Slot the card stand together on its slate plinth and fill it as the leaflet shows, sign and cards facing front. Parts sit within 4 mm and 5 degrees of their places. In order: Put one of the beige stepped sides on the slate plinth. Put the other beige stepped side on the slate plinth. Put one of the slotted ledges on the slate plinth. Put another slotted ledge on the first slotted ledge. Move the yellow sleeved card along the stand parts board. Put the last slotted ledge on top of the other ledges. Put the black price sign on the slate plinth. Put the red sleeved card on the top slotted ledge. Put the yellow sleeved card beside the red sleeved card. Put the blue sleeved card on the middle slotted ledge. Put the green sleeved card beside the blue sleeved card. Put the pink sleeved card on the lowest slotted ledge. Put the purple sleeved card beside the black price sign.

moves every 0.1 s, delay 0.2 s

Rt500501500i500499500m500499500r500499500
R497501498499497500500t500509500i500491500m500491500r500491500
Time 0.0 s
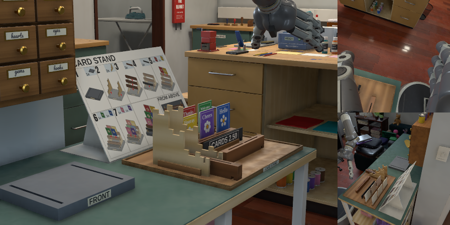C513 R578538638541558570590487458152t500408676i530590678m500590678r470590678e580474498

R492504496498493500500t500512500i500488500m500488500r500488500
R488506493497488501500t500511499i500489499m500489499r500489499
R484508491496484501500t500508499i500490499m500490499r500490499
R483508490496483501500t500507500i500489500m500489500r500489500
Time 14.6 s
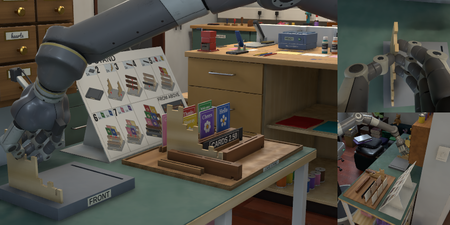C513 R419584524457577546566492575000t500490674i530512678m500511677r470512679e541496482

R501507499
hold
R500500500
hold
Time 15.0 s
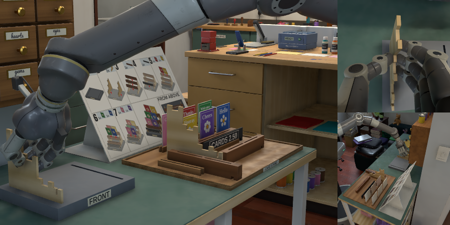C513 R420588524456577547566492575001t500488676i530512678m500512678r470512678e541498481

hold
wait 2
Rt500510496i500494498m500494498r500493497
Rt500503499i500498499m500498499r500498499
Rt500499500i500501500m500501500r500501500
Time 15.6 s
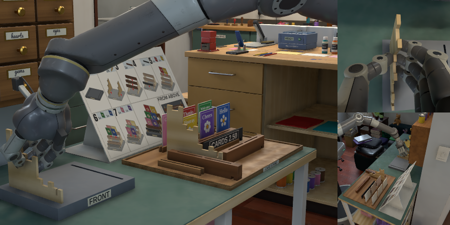C513 R420588524456577547566492575004t500487676i530514678m500513678r470513679e541498481

Rt500498500i500502500m500502500r500502500
Rt500497500i500503500m500503500r500503500
Rt500496500i500504500m500504500r500504500
Rt500494500i500504500m500504500r500504500
Ri500502500m500502500
Rm500501500
hold
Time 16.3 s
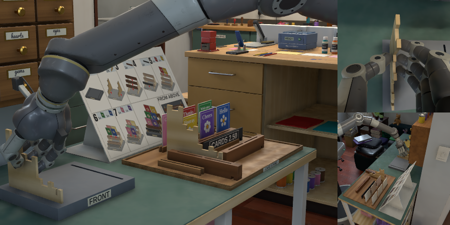C513 R420588524456577547566492575012t500482676i530518678m500517678r470517679e541498481

hold
hold
R503488498
R508475496i500501500m500501500
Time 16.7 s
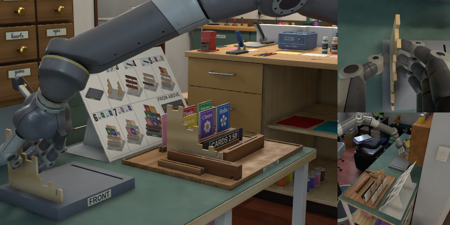C513 R420588524456577547566492575015t500480676i530518678m500518678r470518679e541498481

R519468496
R528469500
R535480512
R538492525
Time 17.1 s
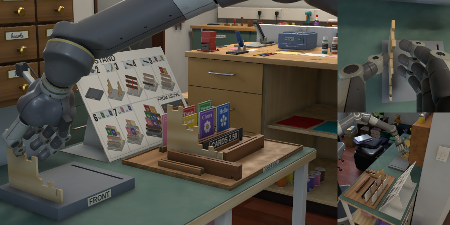C513 R425578523456577547566492575016t500480676i530518678m500518678r470518679e549486477

R539498532e518470503
R539499533e517471506
R539499533
R539498532
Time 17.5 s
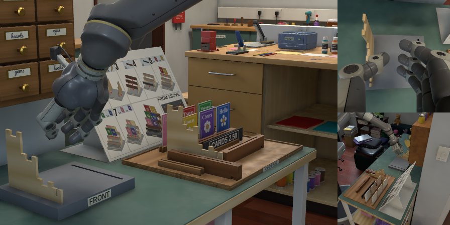C513 R442574534456577547566492575016t500480676i530519678m500519678r470518679e557472478

R539497533
R539497533
R539497533501500500500
R539496534
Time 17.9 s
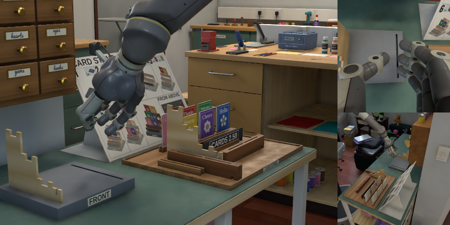C513 R460573548456577547566492575016t500480676i530519678m500519678r470518679e564461482

R540494534
R540493535
R539494535500500499500
R539494534
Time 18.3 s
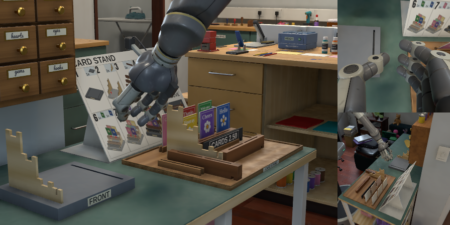C513 R477571563455576547565492575016t500480676i530519678m500519678r470518679e570451490

R539494534
R539496534
R537499534
R533504531e502490524
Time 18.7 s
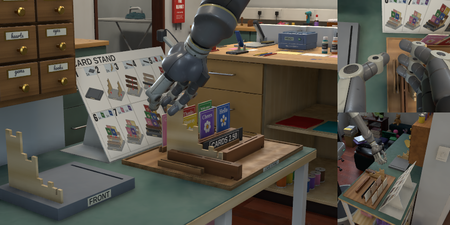C513 R495568578455576547565491576016t500480676i530519678m500519678r470518679e575442502

R521515520
R508524508
R501518502
hold
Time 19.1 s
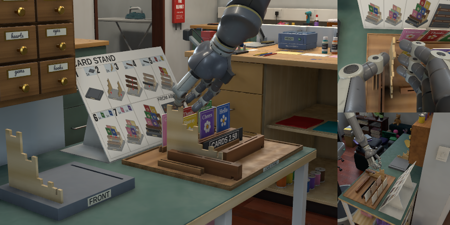C513 R506572589456576547565491575016t500480676i530519678m500519678r470518679e571441509

hold
hold
hold
hold
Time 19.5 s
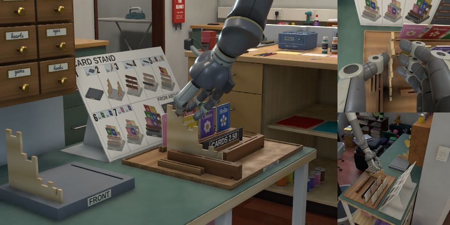C513 R507575589456576547565491575016t500480676i530519678m500519678r470518679e570442509

R500508500
R499517500
R499522501
R500523500
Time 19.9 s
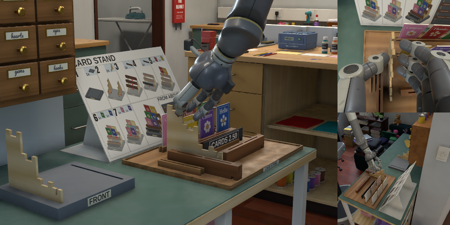C513 R506577589456576547565491575016t500480676i530519678m500519678r470518679e568443509

R500521500
R500516500e484514497
R500508500500499500500e492508497
Re498502500
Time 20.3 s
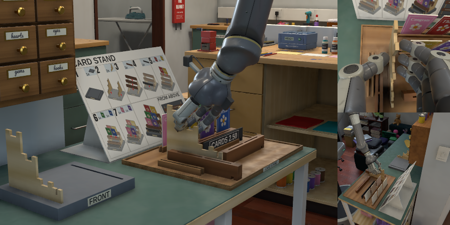C513 R506587590456576548565491575016t500480676i530519678m500519678r470518679e557452508

R501500500
Rt500504500i500495500m500496500r500495500
R500500500t500505500i500494500m500495500r500494500
Rt500505500m500495500r500494500
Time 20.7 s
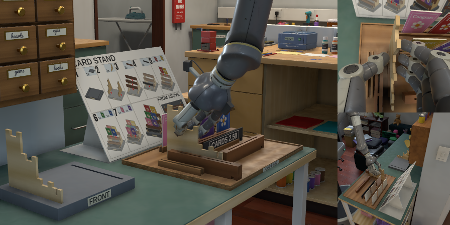C513 R506589589456576547565491576016t500480676i530519678m500519678r470518679e556452508

Rt500505500i500494500m500495500r500493500
Rt500505500i500494500m500495500r500494500
Rt500501500i500494500m500495500r500498499
Rt500502499i500498499m500498499r500497498
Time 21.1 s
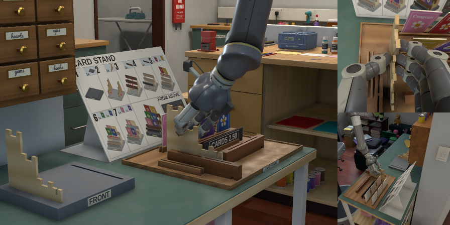C513 R506589589456576547565491576005t500485676i530512679m500513678r470511679e557452508

Rt500507497i500497498m500498499r500494498
Rt500513494i500495497m500496498r500492497
Rt500517492i500492496m500493497r500490496
R500499500t500516493i500492497
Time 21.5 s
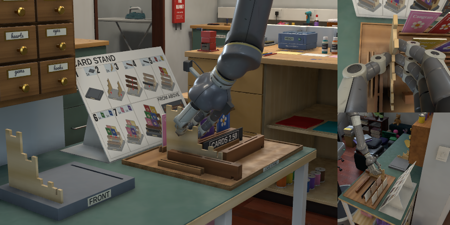C513 R506588589456576547565491576003t500485676i530510679m500511678r470510679e557452508

R500494500
R500489500
R500488500
R500490500
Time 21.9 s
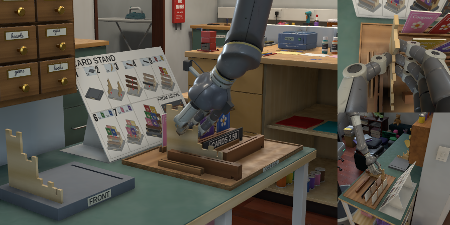C513 R506587590456576547565491576001t500486676i530510678m500510678r470510679e559450509

R500494500
hold
hold
hold
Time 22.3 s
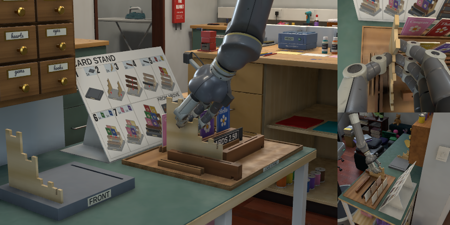C513 R506583589456576547565491576001t500486676i530510678m500510678r470510679e562448509

hold
R494485498
R486473495
R473477488
R460489481500501500500
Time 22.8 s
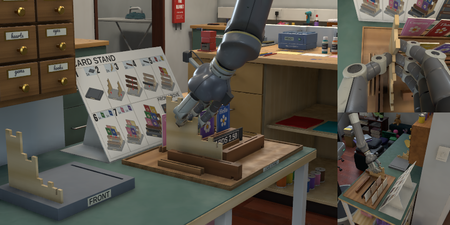C513 R504579589456576547565491576001t500486676i530510678m500510678r470510679e567444509

R452498476500501499500
R451503474
R452505475499500499500
R452507475
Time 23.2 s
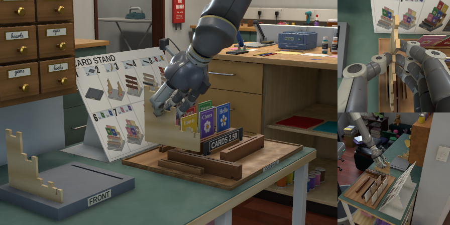C513 R486575580457577547565491575001t500486676i530510678m500510678r470510679e563450501

R452507476
R453507476499500500500
R454505477e481522496
R456504479
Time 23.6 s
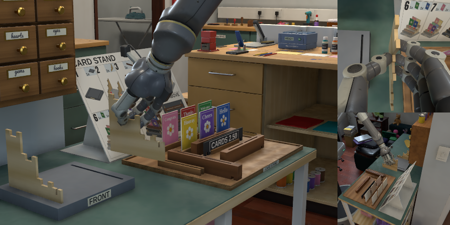C513 R465578569458578547566491575001t500486676i530510678m500510678r470510679e555460495

R466505485500500500500
R479508490
R490505496
hold
